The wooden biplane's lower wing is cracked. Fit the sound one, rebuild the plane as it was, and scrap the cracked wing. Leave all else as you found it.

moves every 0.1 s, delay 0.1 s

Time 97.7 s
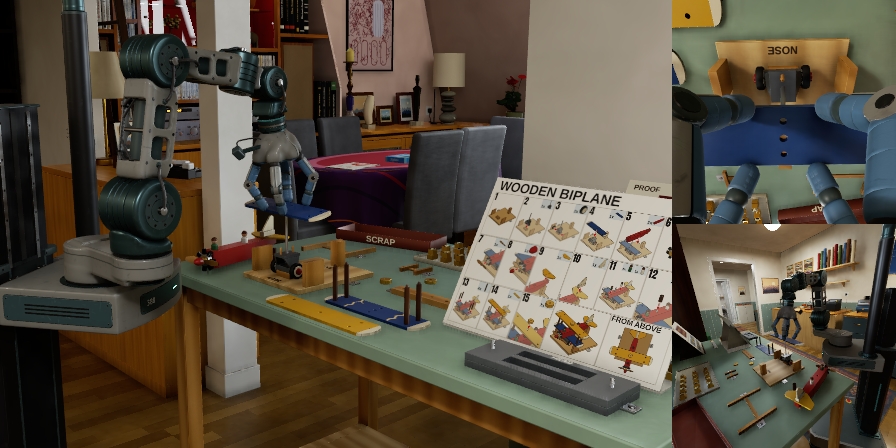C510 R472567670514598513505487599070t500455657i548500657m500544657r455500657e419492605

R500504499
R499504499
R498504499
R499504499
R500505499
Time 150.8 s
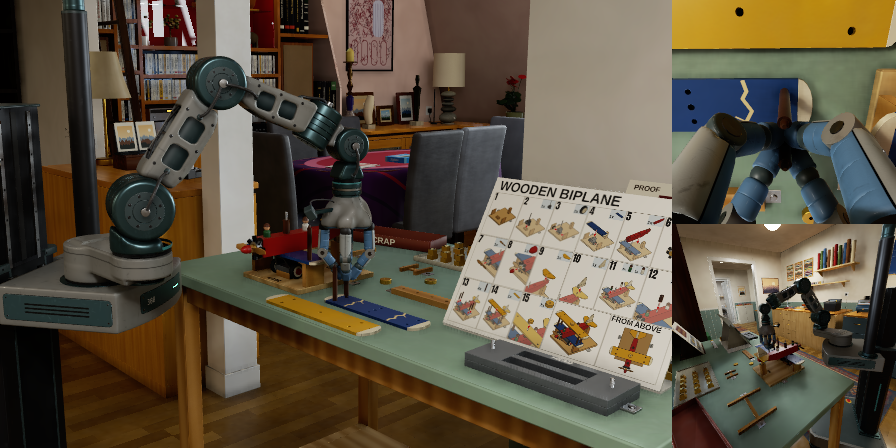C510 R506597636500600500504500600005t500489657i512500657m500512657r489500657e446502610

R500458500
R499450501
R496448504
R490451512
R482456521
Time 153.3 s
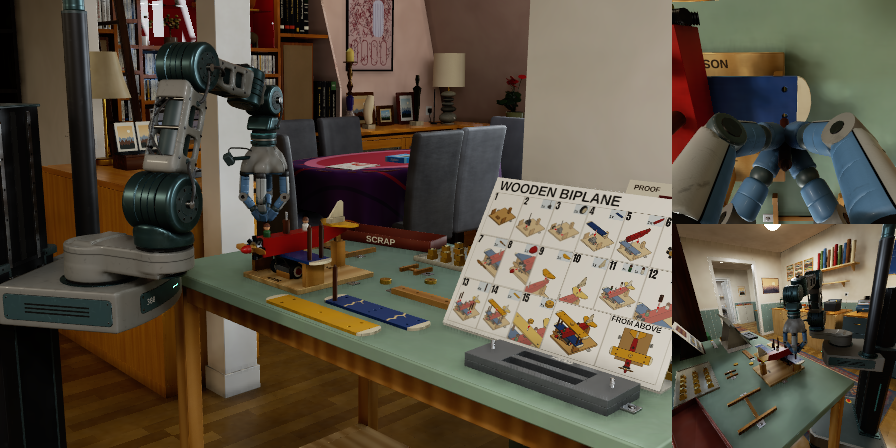C510 R458578691500600499504501600005t500489657i512500657m500512657r489500657e430495628

hold
hold
R500501500
R500504501499500500500
R501506501498500501500
R501506501
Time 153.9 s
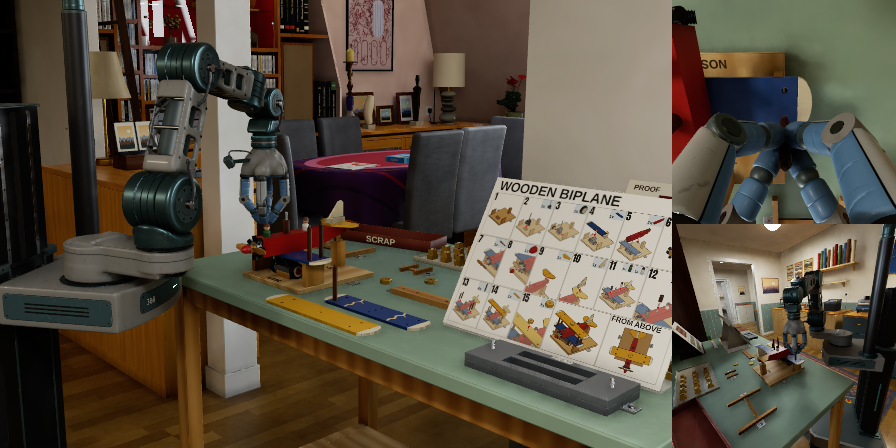C510 R459580691500600499504501600005t500489657i512500657m500512657r489500657e430495628

R500505500
R500504500
R500504500
R500504500
R500503499
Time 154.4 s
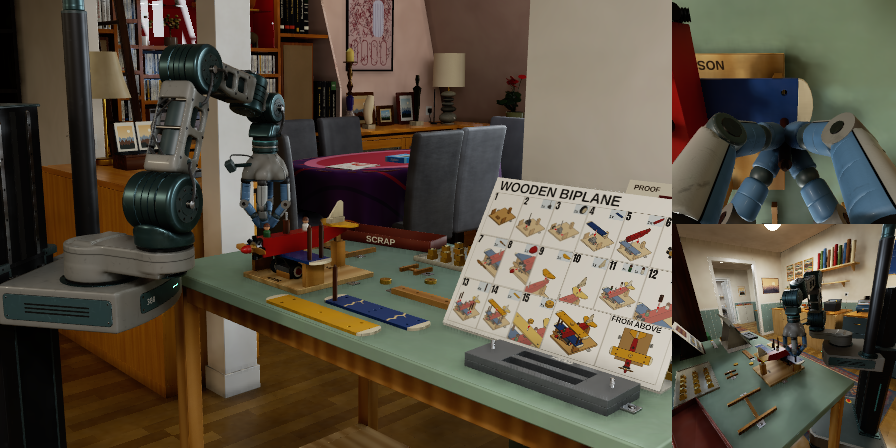C510 R459582692499600498504502600005t500489657i512500657m500512657r489500657e431496630

R500500500
hold
hold
Rt500506498
hold
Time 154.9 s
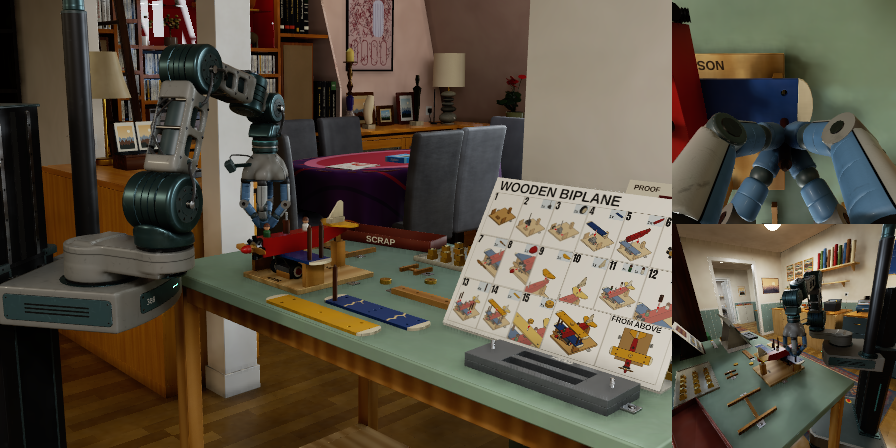C510 R459582692499600498504502600005t500489657i512500657m500512657r489500657e431496630

hold
Rt500506497i488500494m500489495
Rt500503498i495500497m500495497r506500497
Rt500499500i501500500m500501500r499500500
Rt500497500i503500500m500503500r497500500
Rt500495500i504500500m500504500r495500500
Rt500489500i511500500m500511500r488500500
Ri509500500m500508500r490500500
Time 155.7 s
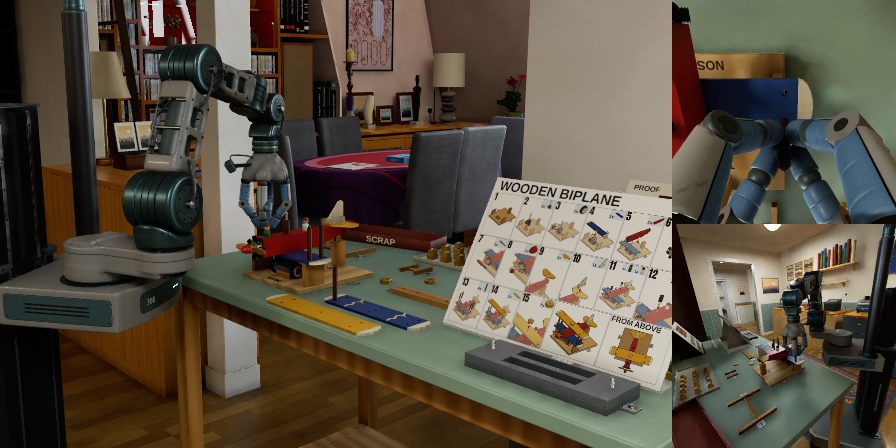C510 R459582692499600498504502600011t500486657i515500657m500515657r486500658e431496630

Rt500494500i506500500r493500500
Rr498500500
R500494499
R500485499
R501470500
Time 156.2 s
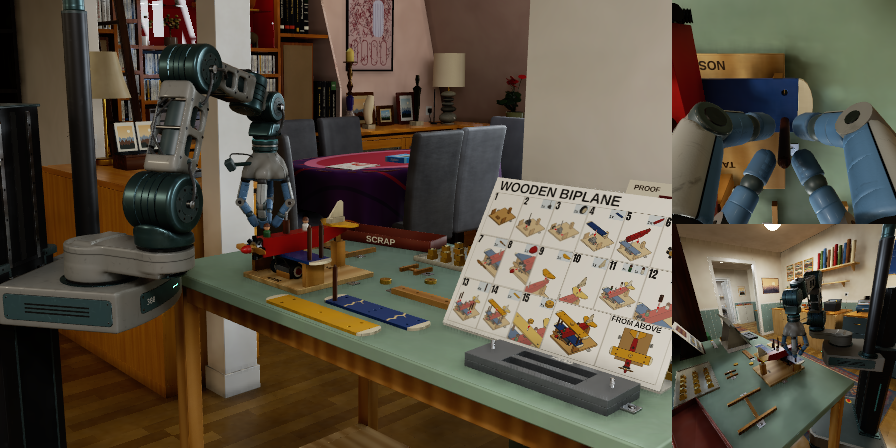C510 R459581691499600498504502600027t500477657i523500657m500523657r477500658e431496630

R501457499t500501500i499500500m500499500r501500500
R506455490t500502499i496500498m500496498r505500498
R514462478t500501500i499500500m500499500r501500500
R523476465500500500500t500502499i497500499m500497499r504500498
R529490457t500504498i493500497m500494497r507500497
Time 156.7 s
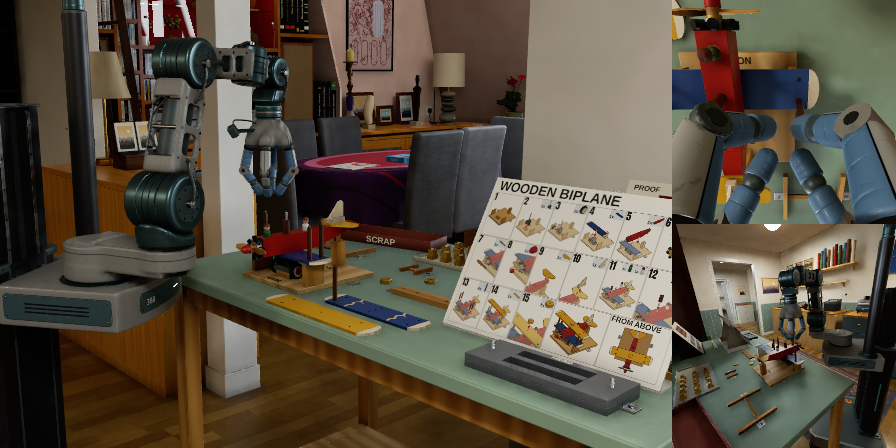C510 R463561686499600499504501600024t500478657i521500657m500521656r479500657e429493624

R531498453t500507497i488500495m500489495r512500495
R531500453500500500500
R531502453t500496502i506500503m500506503r493500503
R531504452t500494503
R531510454500500499500
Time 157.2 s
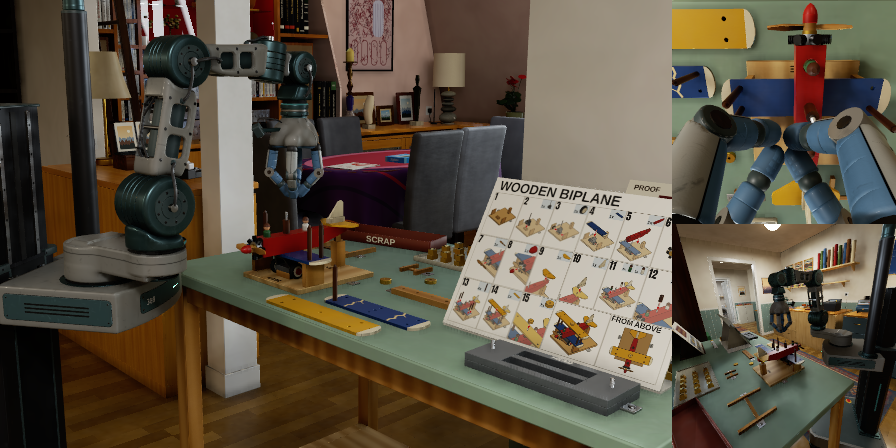C510 R479561661499600499504501600015t500481656i515500655m500516654r485500655e428492613

R530517456
R527525459
R525532462500501499500
R523537465
R521538468
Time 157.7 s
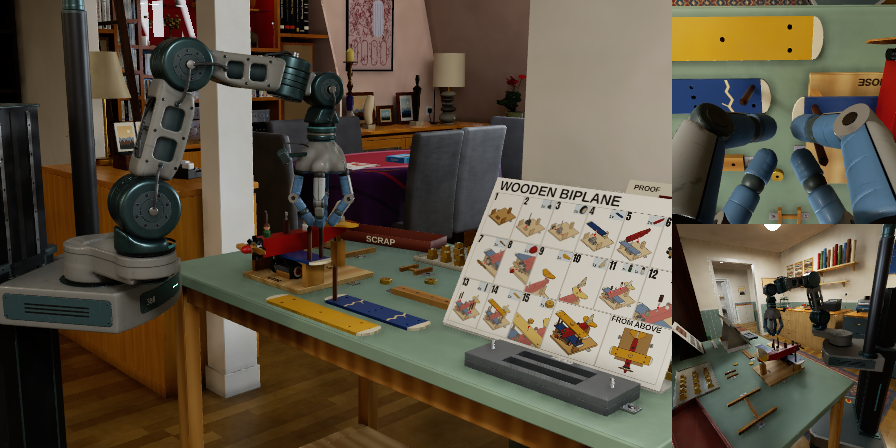C510 R494573639499600500505500600025t500478657i521500657m500522657r478500657e431494607

R515532476
R509524486
R504514494
hold
hold
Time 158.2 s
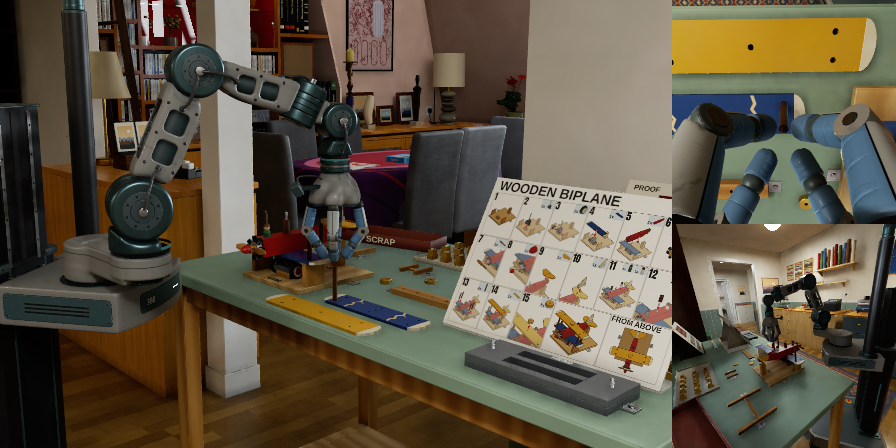C510 R500586630500600500505500600025t500478657i521500657m500522657r478500657e437497605

hold
R500500501
hold
hold
R500500501
R500501501
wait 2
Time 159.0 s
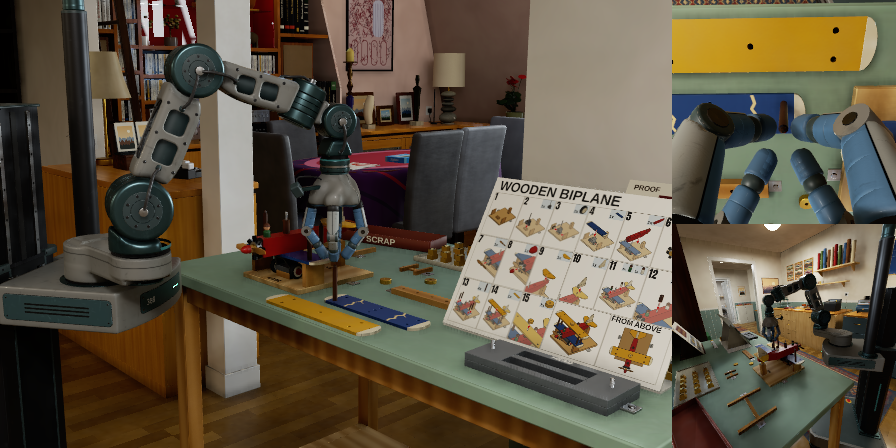C510 R500586631500600500505500600025t500478657i521500657m500522657r478500657e437497605

hold
R500505499
R500512499
R500522499
R500527500e508508501
R500524500
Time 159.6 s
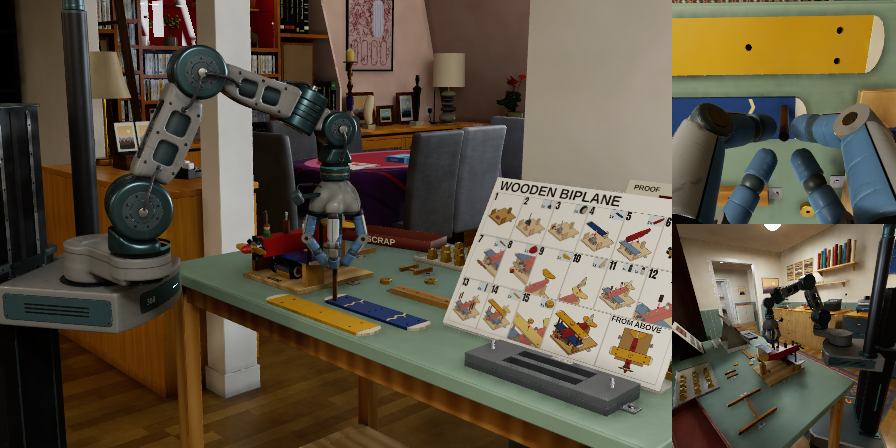C510 R500591630500600500505500600025t500478657i521500657m500522657r478500657e439497606

R499516500
R499509500
R500504500
hold
hold
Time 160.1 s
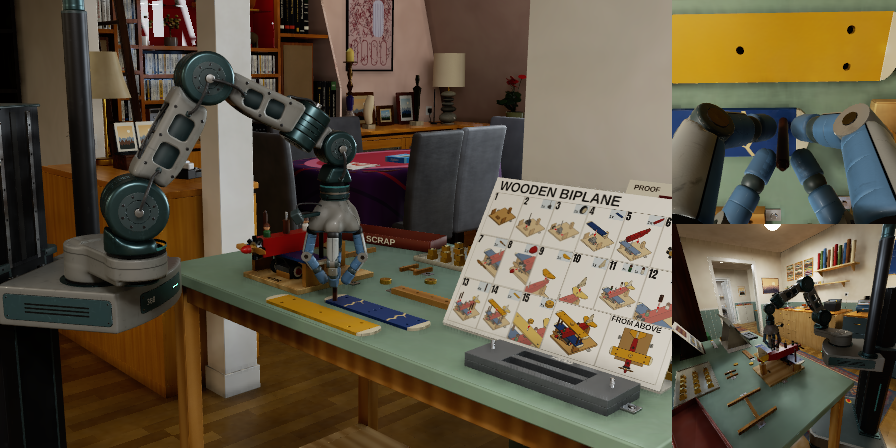C510 R500599631500600500505500600025t500478657i521500657m500522657r478500657e441500606

Rt500504500i496500500m500496500r505500500
hold
Rt500505500i495500500m500496500r505500500
Rt500505500i495500500m500496500r505500500
Rt500505500i495500500m500496500r505500500
Rt500505500i495500500m500496500r505500500
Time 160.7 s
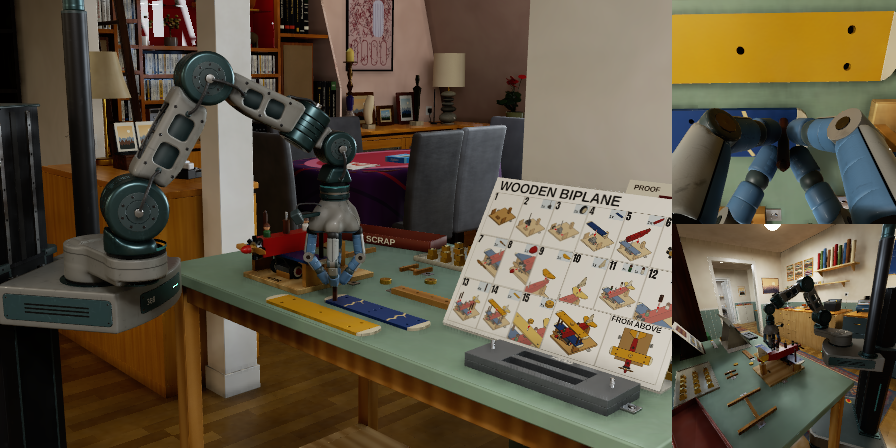C510 R500599631500600500505500600014t500484657i516500657m500517657r484500657e441500606

Rt500505500i495500500m500496500r505500500
Rt500505500i495500500m500496500r505500500
Rt500501500i499500500m500499500r501500500
Rt500503497i494500496m500495497r506500496
Rt500507495i489500493m500490494r511500493
Rt500509495i486500492m500487493r514500492
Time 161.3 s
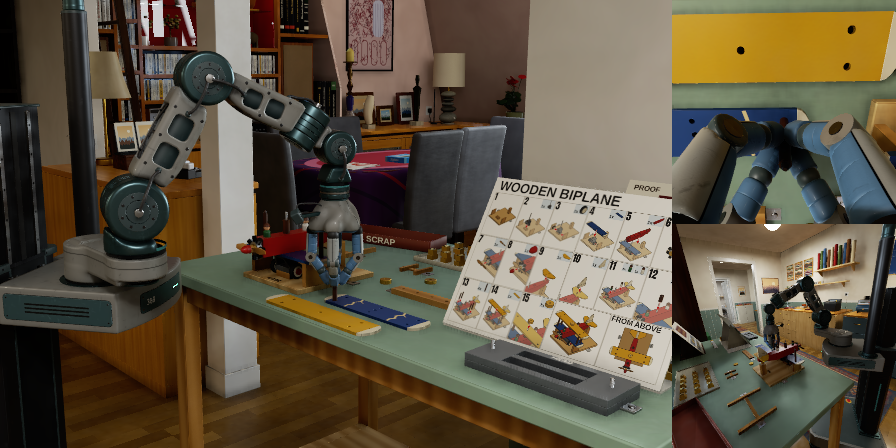C510 R500599630500600500505500600007t500488658i513500658m500514658r487500658e441500606

hold
Rm500489494
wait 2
R500492500
R500482500
R500468500
R499456502
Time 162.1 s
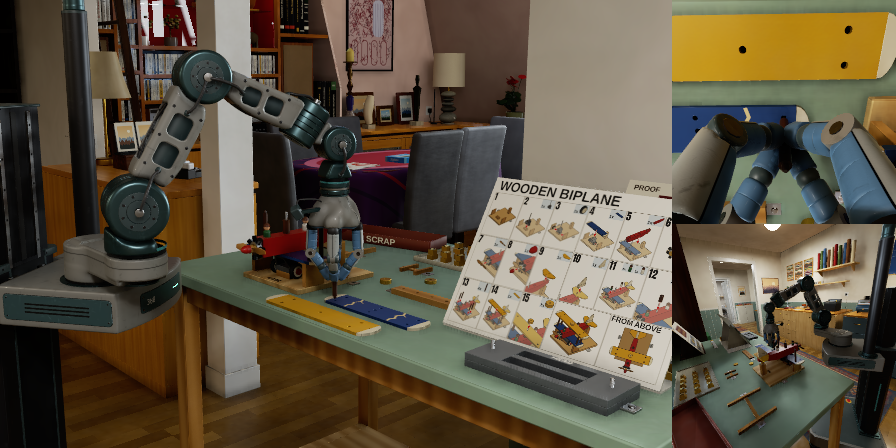C510 R500595630500600500505500600005t500489657i512500657m500513657r488500657e440499606

R495449507
R489448513
R483451520
R479456526500499501500
R475461531
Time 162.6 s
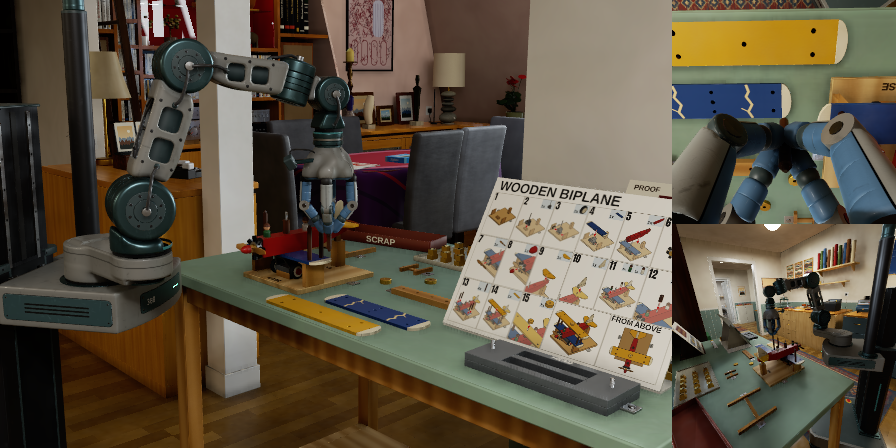C510 R496570635501600500505500600005t500489657i512500657m500513657r488500657e431494605

R472466535
R468475538
R465485542
R464496543
R464503543
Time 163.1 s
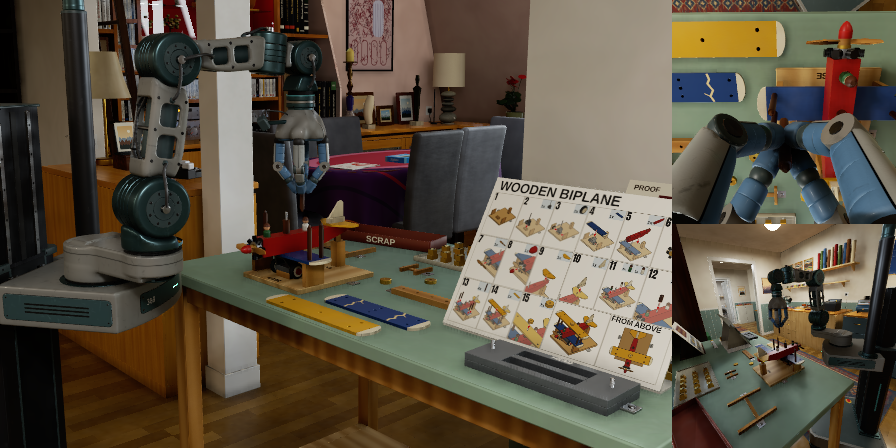C510 R481555654501600500504500600005t500489657i512500657m500513657r488500657e425492607

R464507543
R464509543
R465510542
R467511539
R475515530
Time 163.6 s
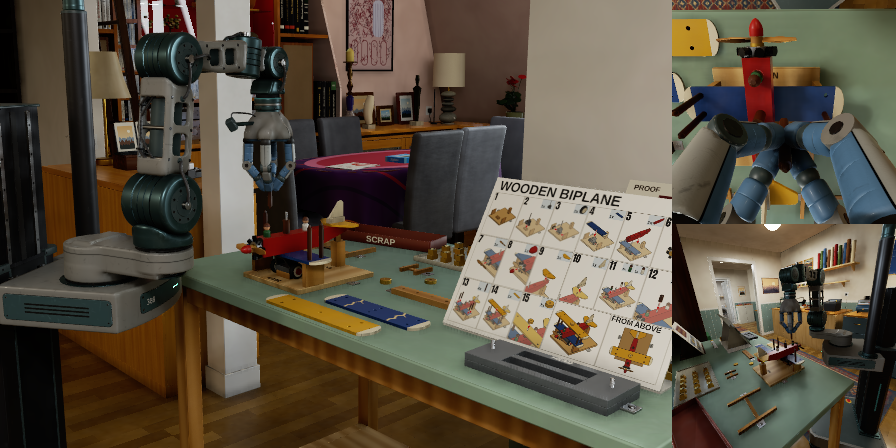C510 R461558676500600499504501600005t500489657i512500657m500513657r488500657e424491614

R483519520
R490523512
R494525507
R498527503
R500527500
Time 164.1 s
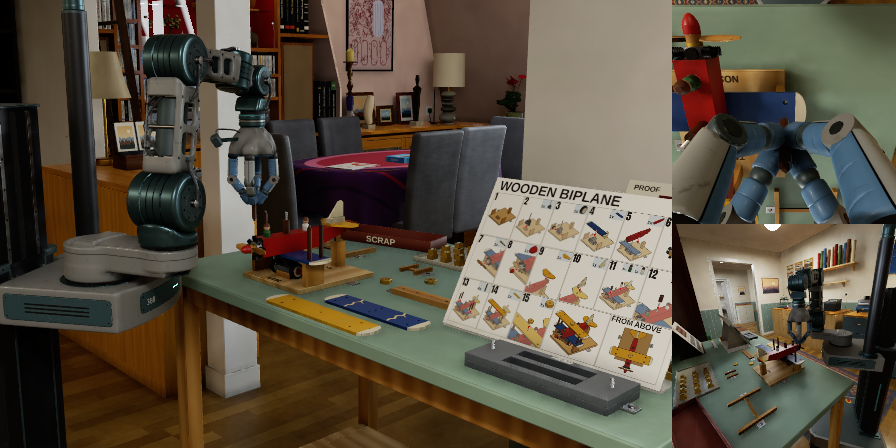C510 R453569686500600499504501600005t500489657i512500657m500513657r488500657e426492620

R500523499500500500500
R500518500
R500510500
hold
hold
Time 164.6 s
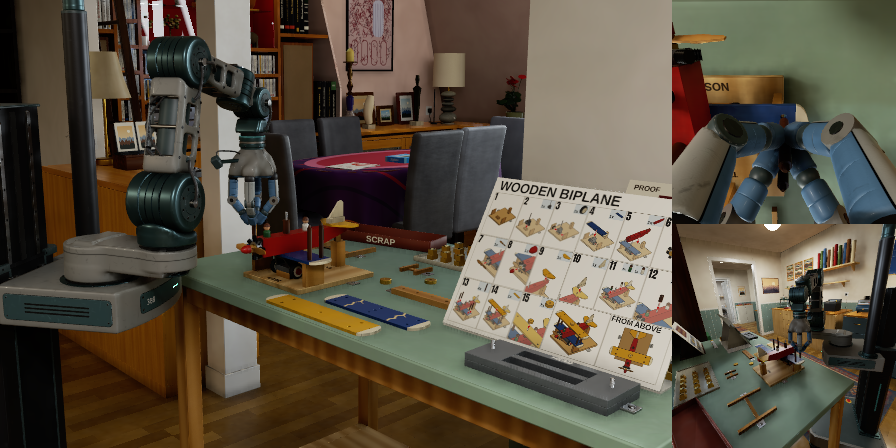C510 R452579686500600499504501600005t500489657i512500657m500513657r488500657e427493623

R500500500
hold
R500501500
R501503500501500500500
R501505500502500500500
R501505499
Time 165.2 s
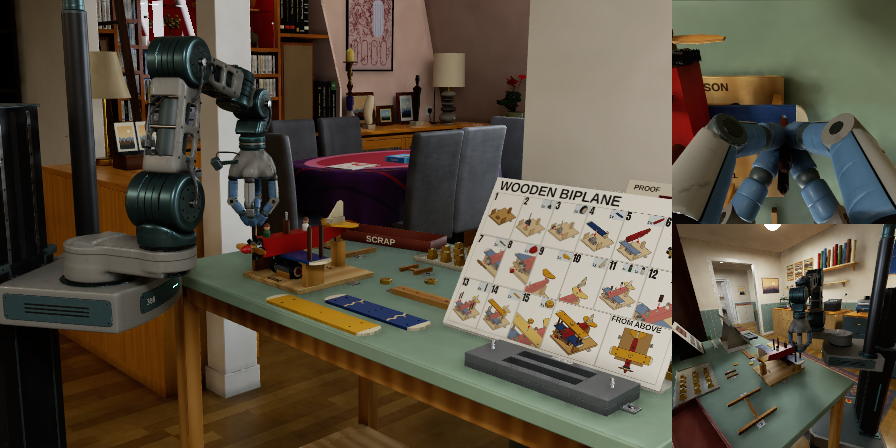C510 R453580686500600500504500600005t500489657i512500657m500513657r488500657e427493623

R500505499
R500505500
R500504500
R500502500
R500503500
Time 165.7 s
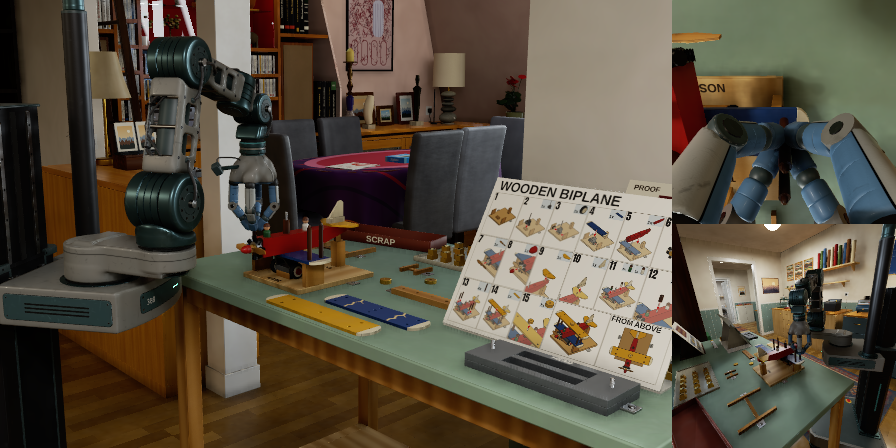C510 R453583686500600501504499600005t500489657i512500657m500513657r488500657e427493623

hold
R500500500t500507497m500488494
hold
hold
hold
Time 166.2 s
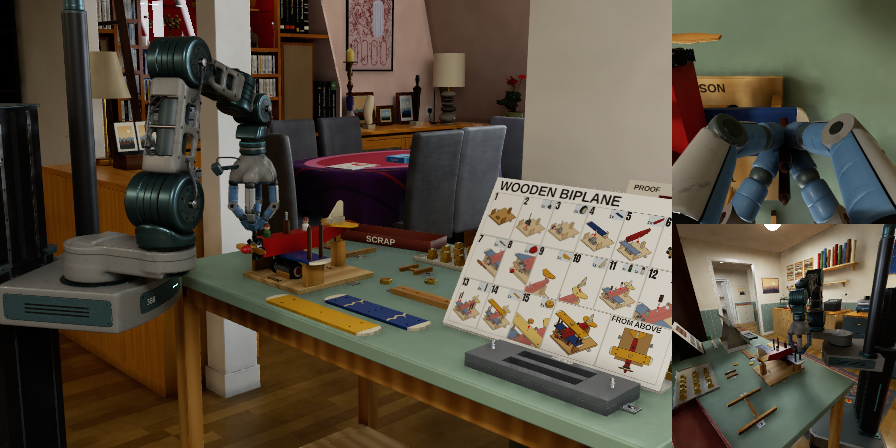C510 R453582686500600501504499600005t500489657i512500657m500513657r488500657e427493623

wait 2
Rt500504498i493500496m500493497r507500496
Rt500501500i499500500m500499500r501500500
Rt500498500i502500500m500502500r498500500
Rt500496500i504500500m500504500r496500500
Rt500490499i509500499m500509499r491500499
Rt500488500i511500500m500511500r489500500
Rt500492500i508500500m500506500r492500500
Ri504500500r496500500
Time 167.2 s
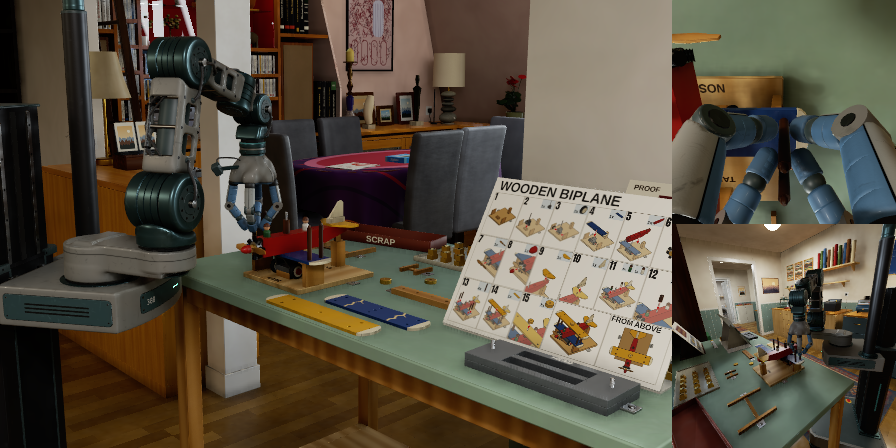C510 R453583686500600501504499600026t500478657i522500657m500523657r478500657e427493623

R500496500
R500489500
R500477499
R500462499
R503455494t500489500i511500500m500512500r489500500
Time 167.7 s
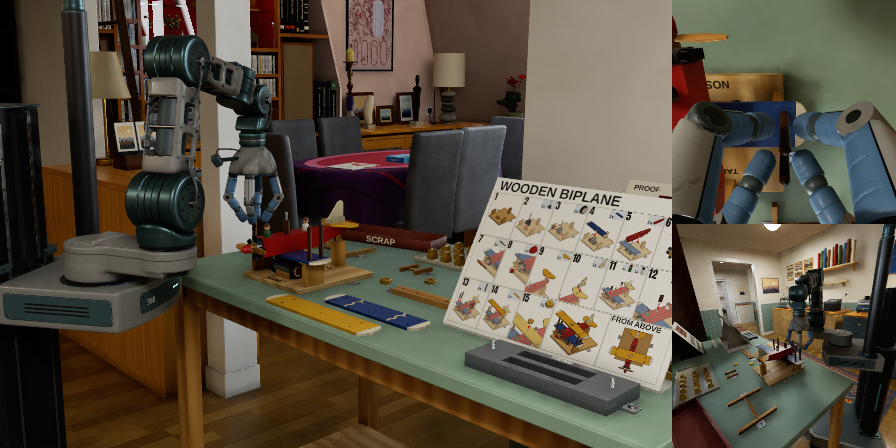C510 R453576686500600501504499600028t500476657i524500657m500523657r476500657e426492621

R509459484t500477500i523500500m500524500r477500500
R516471471t500468500i532500500m500532500r468500500
R521486459m500525500
R524497453499500500500
R526502451i506500500
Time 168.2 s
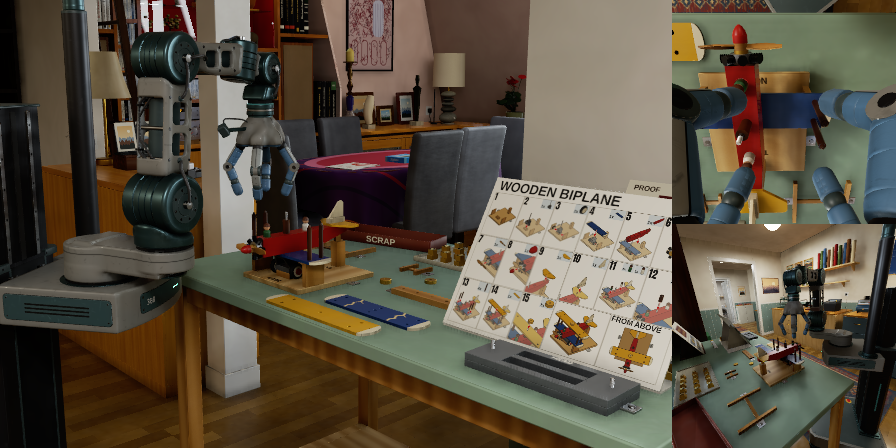C510 R460561672500600502504498600090t500444657i554500657m500554657r446500658e423491611

R526502451t500499500
R526502451
R525504451
R525507452
R525512453
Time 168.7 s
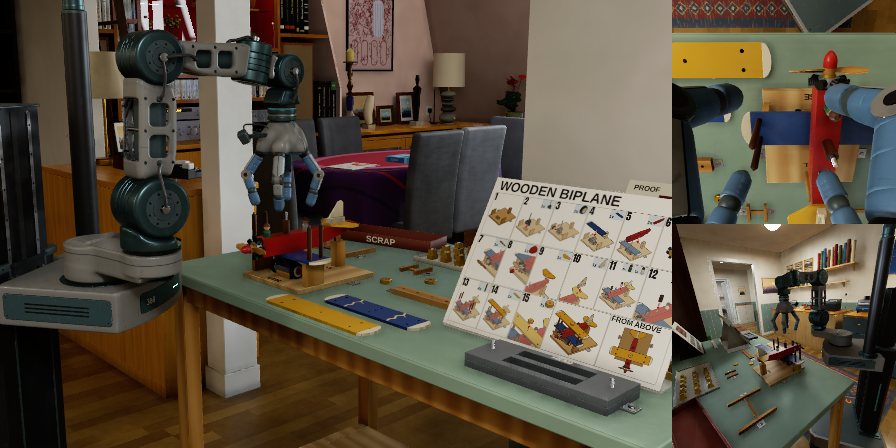C510 R474562647500600501504499600096t500442657i557500657m500557657r443500657e418491602

R524519455
R523525458
R521531461
R519536464
R517539467
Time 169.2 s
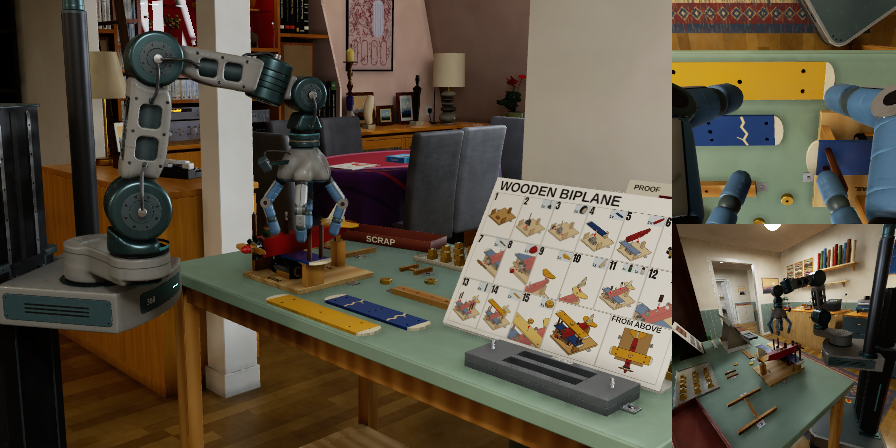C510 R486575624499600501504499600096t500442657i557500658m500557657r443500657e421492598

R514536472499501499500
R510529481
R507522489499500499500
R504517494
R503514495
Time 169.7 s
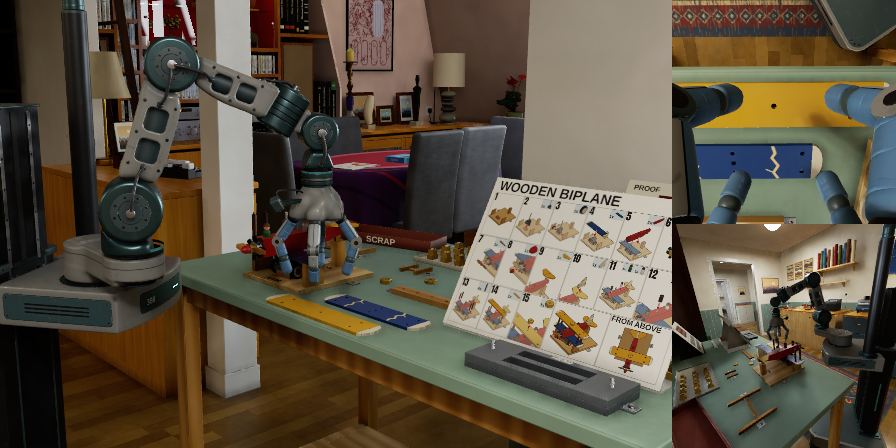C510 R492590613500600500504500600096t500442657i557500658m500557657r443500657e429494597

R502512496
R502512497
R501513498
R501513498
R501513498
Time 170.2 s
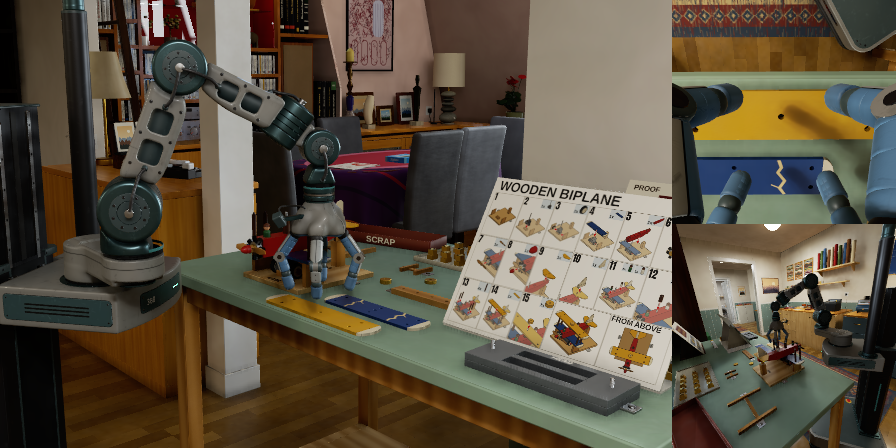C510 R493597612500600500504500600096t500442657i557500658m500557657r443500657e432495598

R501513499
R500512500
R500509500
R500504500
hold
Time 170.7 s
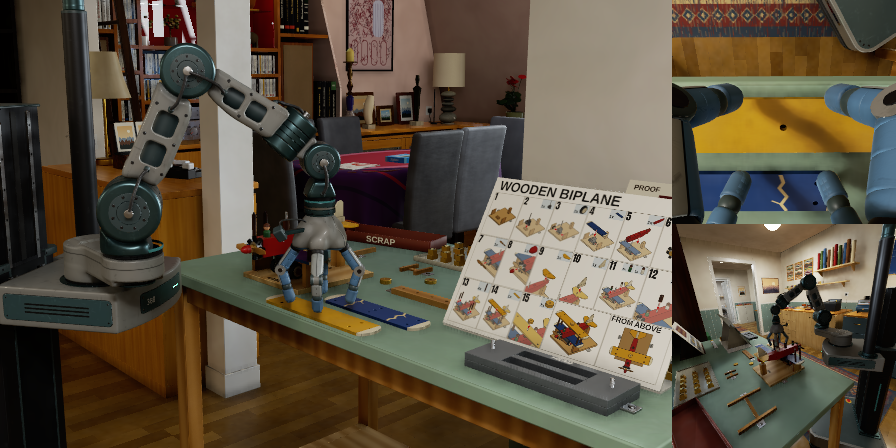C510 R494603611500600500504500600096t500442657i557500658m500557657r443500657e435497598

hold
R500505500t500505500i496500500m500496500r504500500
R500510500t500503500i495500500m500495500r505500500
R500512500t500504500i496500500m500496500r504500500
R500510500t500503500i495500500m500495500r505500500
R500507500t500501500i499500500m500499500r501500500
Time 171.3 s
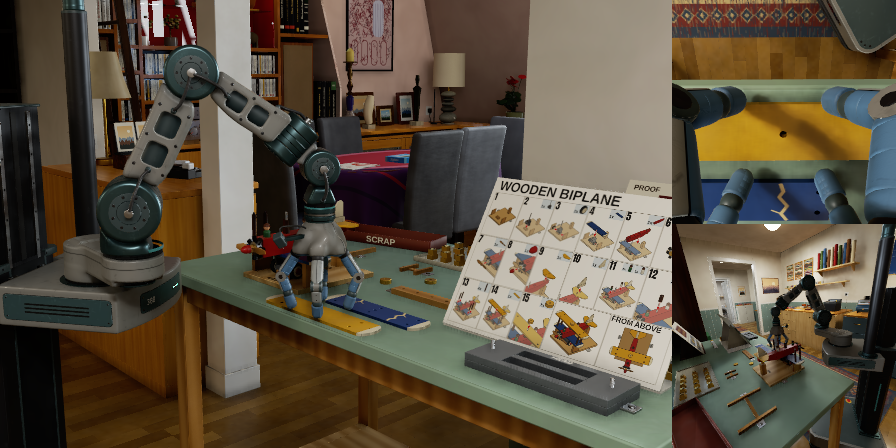C510 R493606611500600500504500600089t500446657i554500658m500554657r447500657e437497599

R500504500e501504498
Ri501500500m500501500r499500500
Ri501500500r499500500
hold
Rt500505500i495500500m500495500r505500500
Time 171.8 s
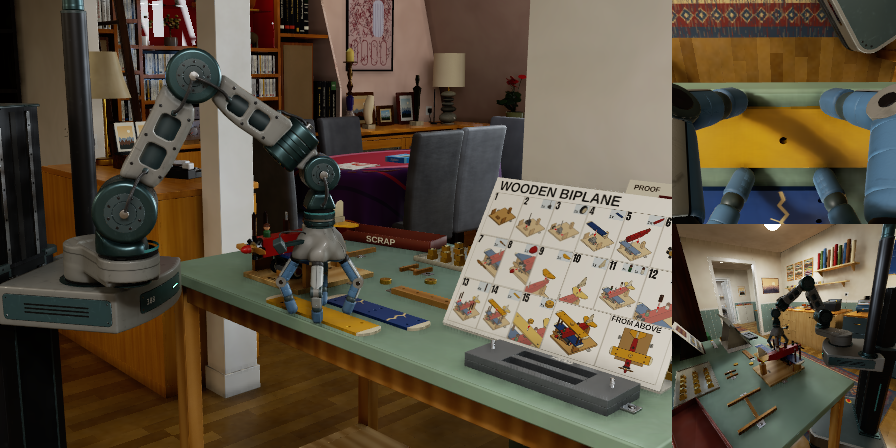C510 R493608611500600500504500600086t500447657i552500658m500552657r448500657e438499598

hold
Rt500505500
Rt500505500i501500500m500501500r505500500
Rt500505500r505500500
Rt500505500r505500500
Rt500505500r505500500
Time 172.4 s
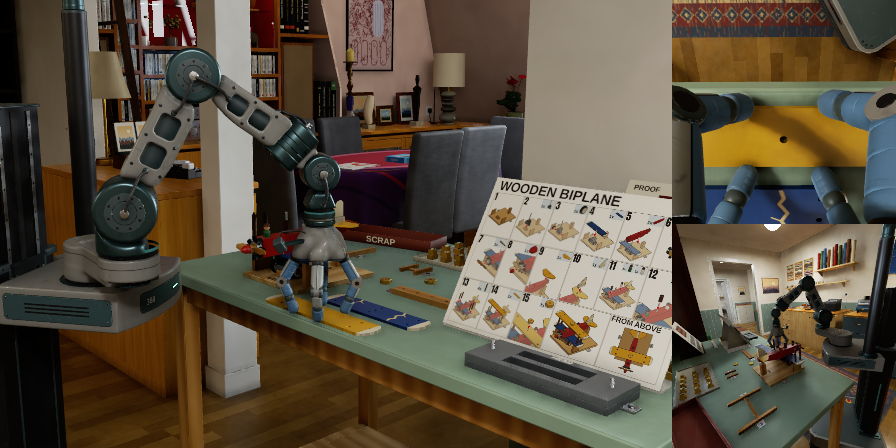C510 R494608611500600500504500600077t500454657i551500658m500551657r453500658e438499598

Rt500505500r505500500
Rt500501500i499500500m500499500r501500500
Rt500505499i493500499m500493499r507500499
Rt500508498i487500498m500488498r512500497
Rt500511497i485500497m500485497r516500496
Rm500489498
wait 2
R499494501
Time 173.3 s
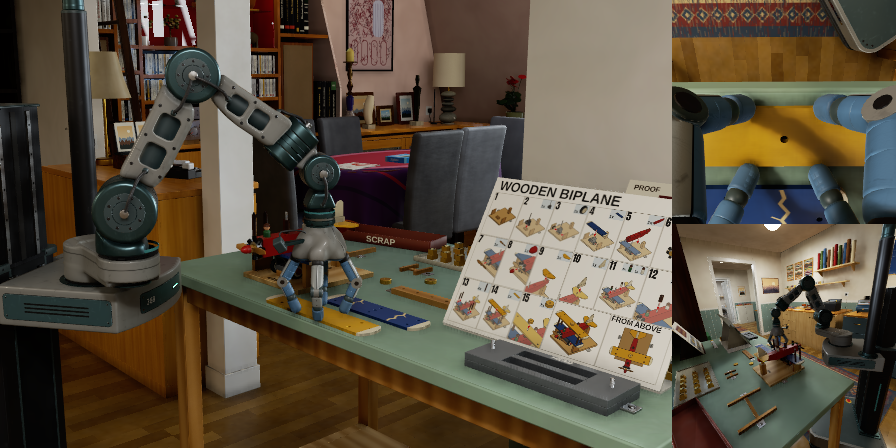C510 R494608611501600500504500600072t500455658i546500657m500545657r454500658e438499598

R499484501
R500467500
R500454501
R499448505
R497447510
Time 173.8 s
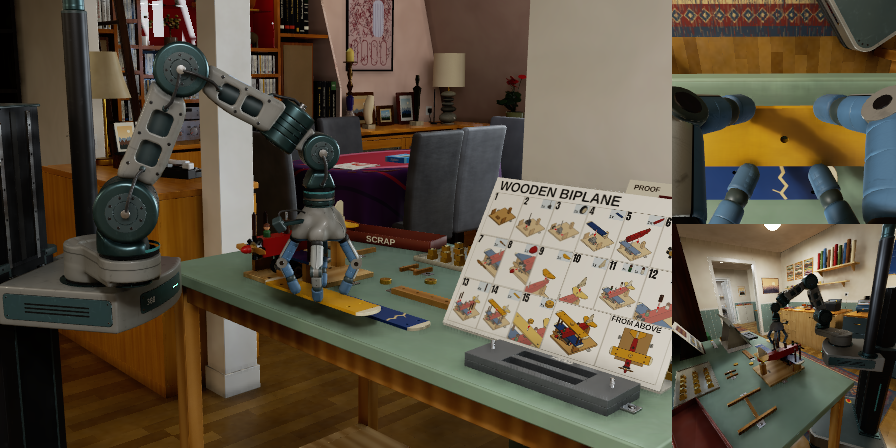C510 R493596611501600500504500600072t500455658i546500657m500545657r454500658e431495597

R494449517500500500500
R491452525501500499500
R488458533
R487463539502500499500
R485471545502500499500
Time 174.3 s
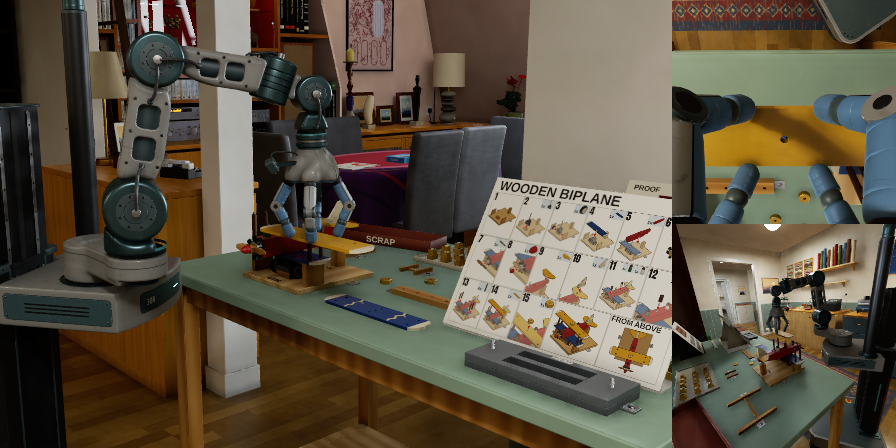C510 R489570622502600501504499600072t500455658i546500657m500545657r454500658e421492597

R484477548502500498500
R482484551502500498500
R482489551502500498500
R482492551502500498500
R482493551503499498500
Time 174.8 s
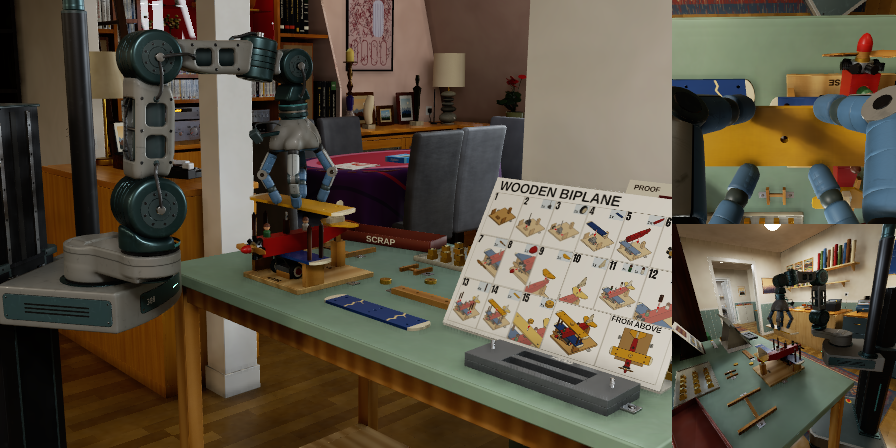C510 R481559646506600504505496600072t500455658i546500657m500545657r454500658e418491601

R484497546503499498500
R487502537
R491511526501500499500
R495518516
R497520508501500500500
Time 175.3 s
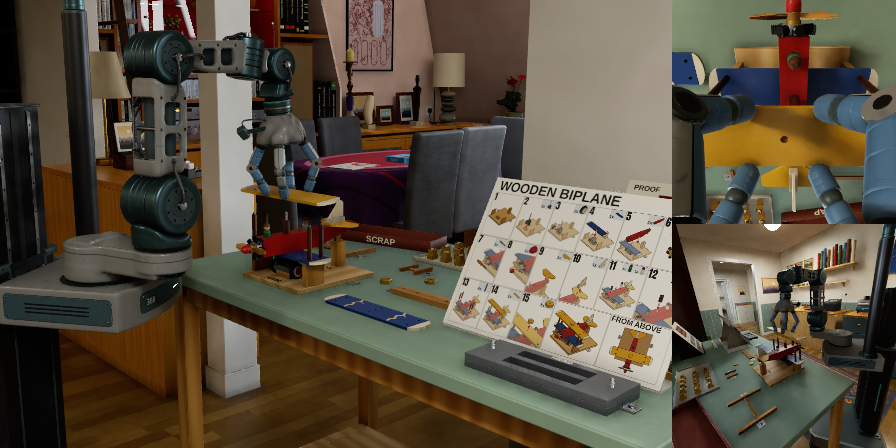C510 R473559668509599507504493600072t500455658i546500657m500545657r454500658e421491608

R498517502
R499510500
hold
R500500500
hold
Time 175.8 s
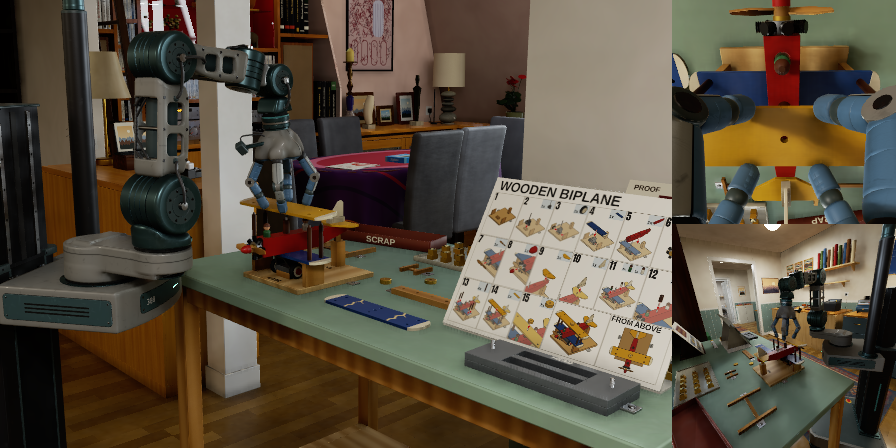C510 R472566670509599508504492600072t500455658i546500657m500545657r454500658e422491609

hold
R500501500
R500503500
R500505500
R500505500
R500505500
R500505499
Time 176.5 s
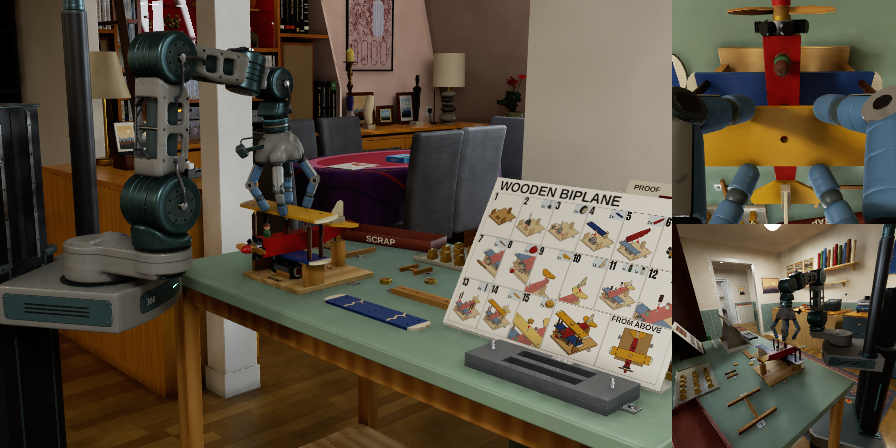C510 R472568670509599508504492600072t500455658i546500657m500545657r454500658e422491609

R499506499
R499506499
R499505499
R500504500
R500502500500500501500
